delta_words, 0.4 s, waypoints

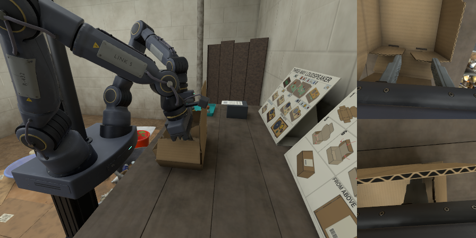R 34 285 478, 34 94 5, -21 13 -97, 0. L 13 273 706, 9 99 -9, -97 10 21, 54. Base. Camera 1219, -1 36 93, 100 3 0

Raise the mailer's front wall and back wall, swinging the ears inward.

R down 7 near 1 tipaway 0 open 1 L right 26 down 16 near 8 tipaway 1 tipleft 5 B500500500
